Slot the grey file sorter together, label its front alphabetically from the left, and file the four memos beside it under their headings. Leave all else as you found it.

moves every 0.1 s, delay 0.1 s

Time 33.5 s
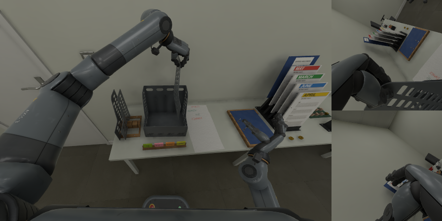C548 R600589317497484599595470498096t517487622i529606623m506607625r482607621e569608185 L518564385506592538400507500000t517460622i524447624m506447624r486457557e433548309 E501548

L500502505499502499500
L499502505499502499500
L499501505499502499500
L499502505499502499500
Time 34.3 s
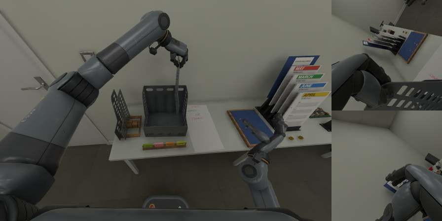C548 R600589317497484599595470498096t517487622i529606623m506607625r482607621e569608185 L518566389511593535401509506000t517460622i524447624m506447624r486457557e437549309 E501548

L500505499e496503499
L499505500e498504499
L500506500
L500505500501500500500
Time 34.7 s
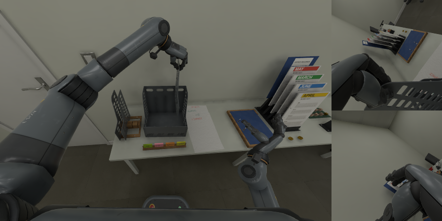C548 R600590317497484599595470498096t517487622i529606623m506607625r482607621e570608185 L518570389511592537401509506000t516460622i524447624m506447624r486457557e436551309 E501548

L500505499
L499505499
L499506500501500500500
L500506500
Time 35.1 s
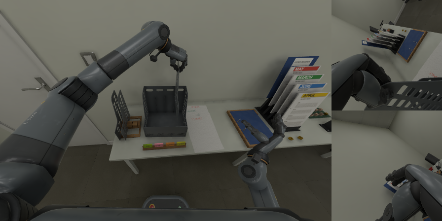C548 R600591317497484599595470498096t517487622i529606623m506607625r482607621e570608185 L518572389511592538401509506000t517460622i524447624m506447624r486457557e435552309 E501548

L500506500
L500505500
L500505499
L500505499
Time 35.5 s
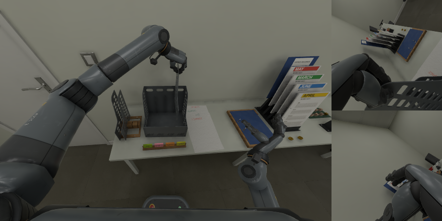C548 R600590317497484599595470498096t517487622i529606623m506607625r482607621e570608185 L518575389511592538401509507000t517460622i524447624m506447624r486457557e434554308 E501548

L500505500
L500506500
L500506500
L500505500
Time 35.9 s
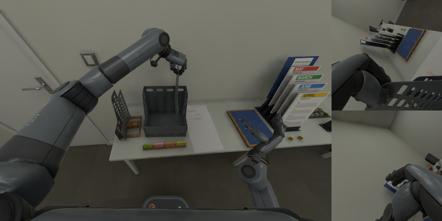C548 R600590317497484599595470498096t517487622i529606623m506607625r482607621e570608185 L518577389511592539401509507000t517460622i524447624m506447624r486457557e434555308 E501548

L500505499501500500500
L500505499
L500505500t505474488
L500505500
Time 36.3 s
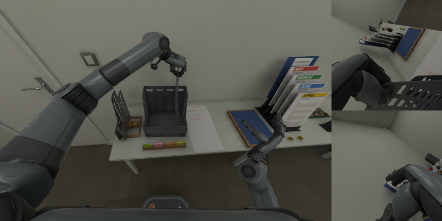C548 R600590317497484599595470498096t517487622i529606623m506607625r482607621e570608185 L518580389511591539401509507000t517460622i524447624m506447624r486457557e433557308 E501548

L500506500
L500505500
L500505500
L500505499
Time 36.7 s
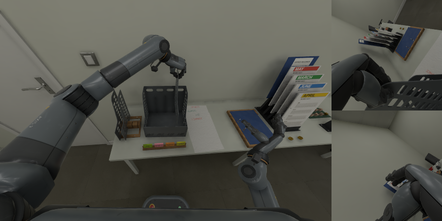C548 R600590317497484599595470498096t517487622i529606623m506607625r482607621e570608185 L518583389511591539401509507000t517461622i524447624m506447624r486457557e433558308 E501548

hold
hold
hold
hold
L499502501
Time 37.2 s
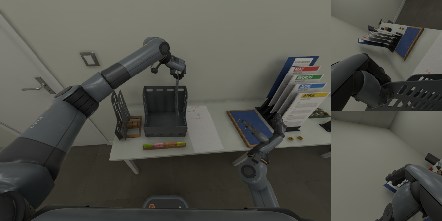C548 R600590317497484599595470498096t517487622i529606623m506607625r482607621e570608185 L518584388511591539401509507000t517461622i524447624m506448624r486457557e433559308 E501548

L499504501500501500500
L500505500
L500505500
L500506500
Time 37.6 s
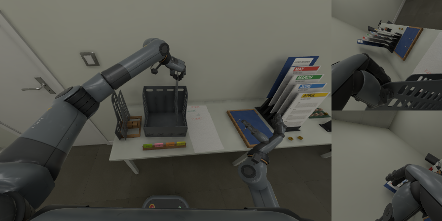C548 R600590317497484599595470498096t517487622i529606623m506607625r482607621e570608185 L518586389511591539401509508000t517461622i524447624m506448624r486457557e433559308 E501548

L500506500
L500505500
L499505500
L500505500
